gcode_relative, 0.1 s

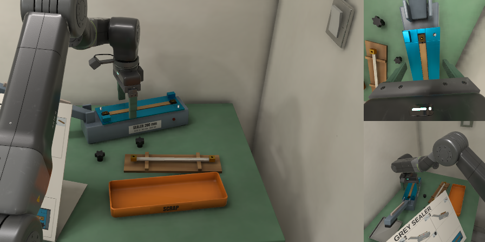R 735 145 84, 0 0 -100, 70 72 0, 95. Base. Camera -238 -389 780, 78 29 -56, 38 -92 5

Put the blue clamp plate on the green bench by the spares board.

G91 G1 X0.0 Y0.1 Z-3.3
